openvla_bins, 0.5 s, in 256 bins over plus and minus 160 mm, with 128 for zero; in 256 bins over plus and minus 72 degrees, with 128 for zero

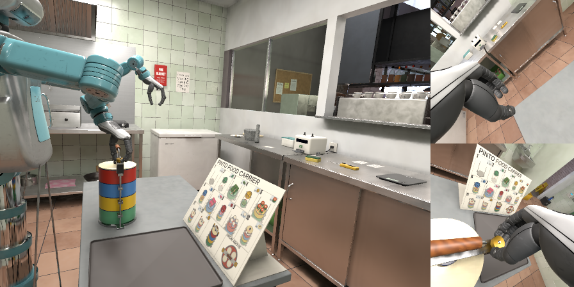R -349 54 924, -7 98 16, 95 12 -28, 19, tips 15 29 124, 24 64 125, 6 64 125. L -315 -217 1340, -6 98 16, -89 2 -45, 28, tips 15 -25 125, 21 -68 126, 4 -69 125. Base. Camera 1279, 6 -99 -16

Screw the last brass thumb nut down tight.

129 128 128 128 132 128 60 126 115 131 129 135 130 128 133 130 128 128 128 128 128 128 75 128 128 128 128 128 128 128 128 128 128 128 128
